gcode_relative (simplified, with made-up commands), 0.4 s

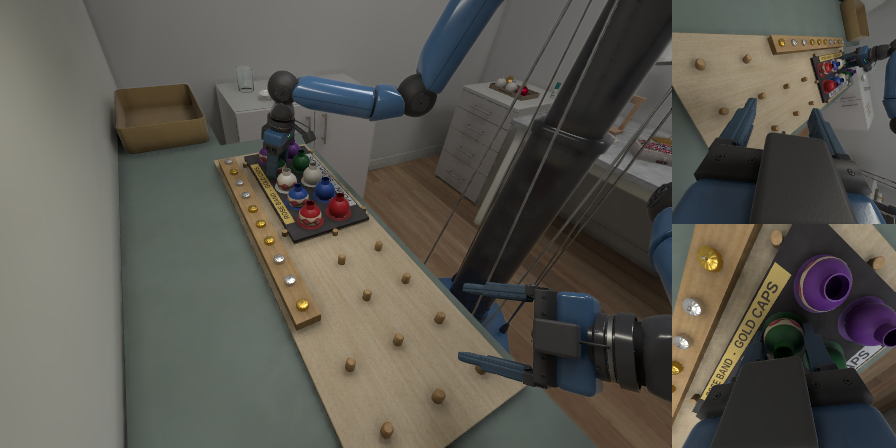R 428 -527 45, 7 -12 -99, -86 -52 0, 52. L 545 110 167, 12 -80 -58, -64 -51 57, 75. Base. Camera 836 130 511, -53 -53 -66, -74 67 7

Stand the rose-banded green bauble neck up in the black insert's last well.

T1 G91 G1 X0.3 Y-0.2 Z-1.9 A0.0 B0.0 C0.0 S74.0
